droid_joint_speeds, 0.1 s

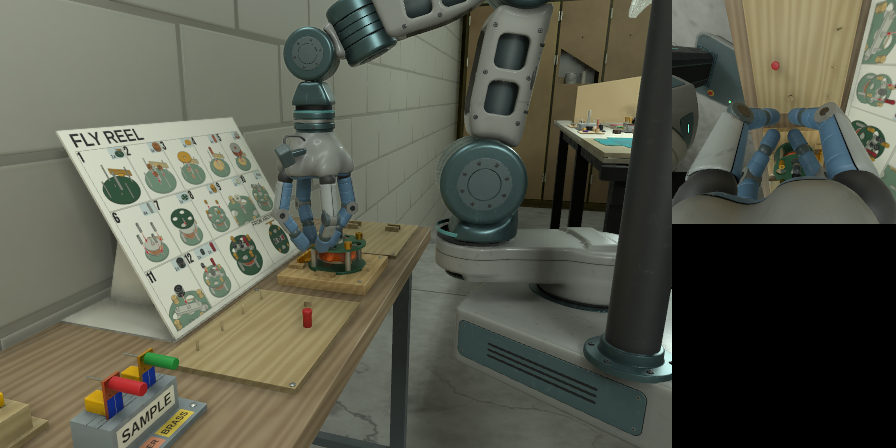R joints -47 5 -17 133 1 64 57, 345 276 111, 0 -1 -100, 96 -27 0, 22, tips 0 -21 158, 21 0 158, 0 21 157, -21 0 158. Torso joints 583. Base. Camera -233 713 317, 75 -62 -25, -64 -77 -1

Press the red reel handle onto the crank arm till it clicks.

[-0.39, -0.06, 0.19, 0.09, 0.00, -0.28, 0.45, 0.86, 0.000, 0.000, 0.000, 0.000, 0.000, 0.000, 0.000, 0.000, 0.000, 0.000, 0.000, 0.000, 0.000, 0.000, 0.000, 0.00]
